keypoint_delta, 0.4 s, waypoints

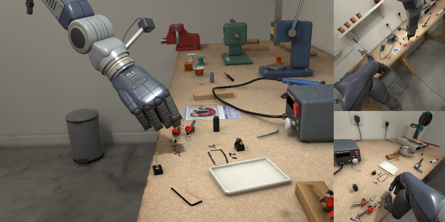R -8 250 595, 37 91 19, 49 -1 -87, 2, tips 17 35 106, 18 60 107, 7 43 74, -10 41 66, -21 39 60. L -356 24 998, 4 100 -8, -95 6 31, 96, tips 15 12 123, 21 -106 124, 4 -106 125, -13 -107 122, -28 -104 102. Camera 298, -2 35 94, 100 7 0

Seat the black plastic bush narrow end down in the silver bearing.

R499535516520490508515490516t500500500i500499500m500500500r500500500l500500500 L501500499499501500499500500
